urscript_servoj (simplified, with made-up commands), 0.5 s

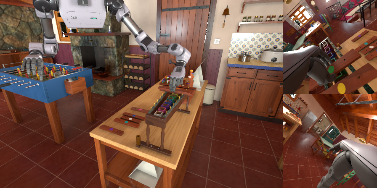R joints -43 6 139 0 -29 0, 329 -279 369, 50 -3 -87, 87 9 49, 96, tips 15 -12 123, 26 105 124, 5 106 125, -16 106 122, -40 102 103. L joints 15 35 74 66 -74 -63, 496 446 248, 0 0 -100, -64 77 0, 29, tips 15 -25 124, 22 -69 125, 5 -69 126, -12 -43 56, -28 -40 51. Torso joints 711. Base. Camera 1233 -75 574, -86 35 -38, 38 92 -1
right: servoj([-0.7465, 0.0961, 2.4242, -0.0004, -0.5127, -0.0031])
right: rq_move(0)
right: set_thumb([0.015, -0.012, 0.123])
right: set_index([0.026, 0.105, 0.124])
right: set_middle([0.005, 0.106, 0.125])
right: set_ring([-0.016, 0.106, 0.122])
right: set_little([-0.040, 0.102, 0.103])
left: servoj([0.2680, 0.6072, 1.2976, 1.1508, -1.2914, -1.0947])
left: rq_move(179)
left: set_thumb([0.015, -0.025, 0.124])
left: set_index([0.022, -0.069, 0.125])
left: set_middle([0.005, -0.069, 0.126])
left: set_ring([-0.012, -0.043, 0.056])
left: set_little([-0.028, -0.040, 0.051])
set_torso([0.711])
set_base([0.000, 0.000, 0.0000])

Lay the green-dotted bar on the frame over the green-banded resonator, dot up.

left: servoj([0.2631, 0.6016, 1.2926, 1.1468, -1.2741, -1.1188])
left: rq_move(218)
left: set_thumb([0.016, -0.043, 0.119])
left: set_index([0.021, -0.059, 0.123])
left: set_middle([0.005, -0.059, 0.123])
left: set_ring([-0.012, -0.042, 0.056])
left: set_little([-0.027, -0.039, 0.051])
